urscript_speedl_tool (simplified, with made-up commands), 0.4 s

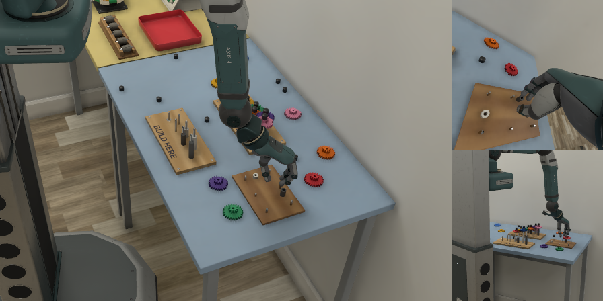R 182 1034 1047, 0 100 0, 99 0 -12, 20, tips 15 29 125, 24 64 126, 6 64 126. Base. Camera 1096, 4 67 74, 100 -6 0

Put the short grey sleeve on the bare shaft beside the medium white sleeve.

speedl(in_tool([-0.009, 0.049, 0.008, 0.00, 0.00, 0.03]), a=5)
rq_move(202)
set_thumb([0.000, 0.000, 0.000])
set_index([0.000, 0.000, 0.000])
set_middle([0.000, 0.000, 0.000])
set_base([0.000, 0.000, 0.000])
